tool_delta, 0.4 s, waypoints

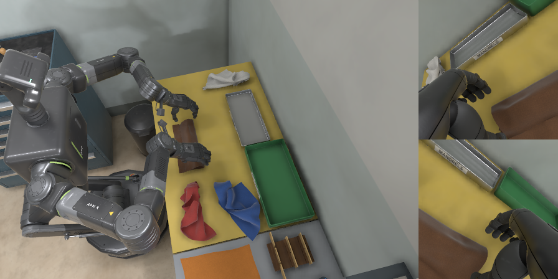R -115 972 499, -1 100 4, 97 0 23, 67, tips 15 6 124, 21 88 125, 4 88 126, -12 89 122, -27 87 110. L -164 973 705, 1 100 -3, -97 0 -24, 67, tips 15 -6 125, 21 -88 125, 4 -87 126, -13 -88 121, -27 -87 110. Base. Camera 1037, -5 86 52, 100 6 0

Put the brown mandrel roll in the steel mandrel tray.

R499504520501497501486t500511500i500493500m500494500r500493500l500496500 L499493519500497501490t500492500i500507500m500504500r500507500l500503499 B500500500
